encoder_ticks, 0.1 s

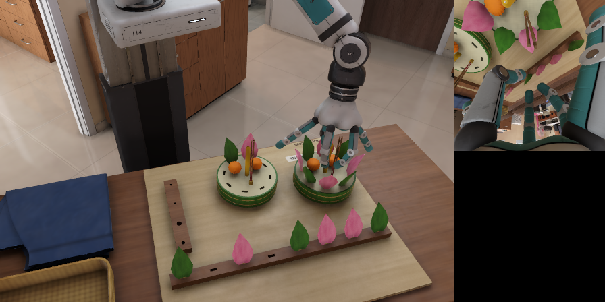R joints -25 56 73 -22 47 61, 706 226 200, 21 -20 -96, 90 -35 27, 31, tips 0 -24 147, 112 -36 129, 14 19 147, -14 19 147, -113 -36 129. Torso joints 871. Base. Camera 1191 -288 818, -67 34 -67, 46 89 -1
1765,2680,2883,1800,2581,2747,31,0,-24,147,112,-36,129,14,19,147,-14,19,147,-113,-36,129,871,0,0,2048

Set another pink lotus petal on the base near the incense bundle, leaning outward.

1770,2771,2762,1773,2576,2713,31,0,-24,147,112,-36,129,14,20,147,-14,19,147,-113,-36,129,871,0,0,2048
